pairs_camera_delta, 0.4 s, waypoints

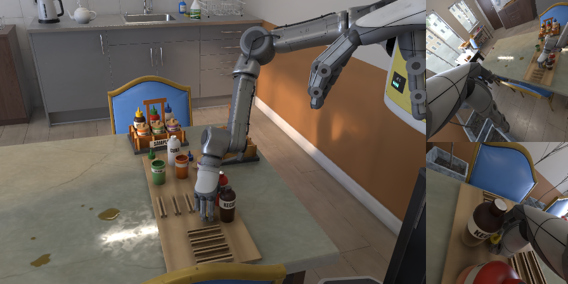R -10 223 1143, -1 88 47, -26 45 -85, 25, tips 15 28 135, 26 69 135, 7 69 136, -11 44 71. L 202 -53 477, -1 88 47, 94 17 -30, 104, tips 9 10 133, 25 -112 135, 7 -113 135, -11 -113 131. Base. Camera 763, 1 -88 -47

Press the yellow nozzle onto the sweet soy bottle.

R: position x=+0 y=-14 z=-7 grip=-16 thumb thumb_x=+1 thumb_y=+13 thumb_z=-4 index index_x=-1 index_y=-6 index_z=-1 middle middle_x=+0 middle_y=-4 middle_z=-3 ring ring_x=+0 ring_y=+0 ring_z=-5 | base forward=+0 left=+0 turn_left=+0.0
